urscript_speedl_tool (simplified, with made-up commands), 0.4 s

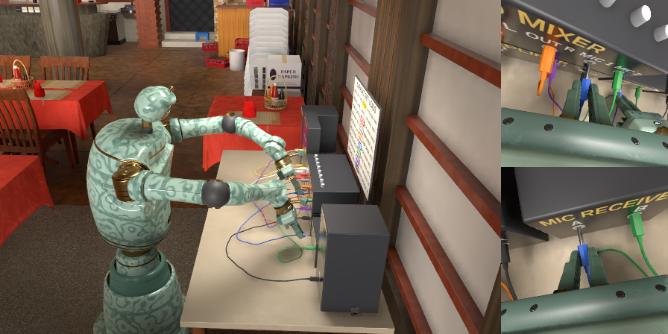R 192 951 1399, 49 87 -3, -3 -2 -100, 14. L 201 856 1565, 49 81 -32, -5 -34 -94, 13. Base. Camera 1013, 0 43 90, 100 0 0

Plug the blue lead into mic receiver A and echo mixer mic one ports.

right: speedl(in_tool([0.022, -0.001, 0.011, 0.00, 0.00, 0.00]), a=5)
right: rq_move(254)
left: speedl(in_tool([0.021, 0.001, 0.012, 0.00, 0.00, 0.00]), a=5)
left: rq_move(255)
set_base([0.000, 0.000, 0.000])
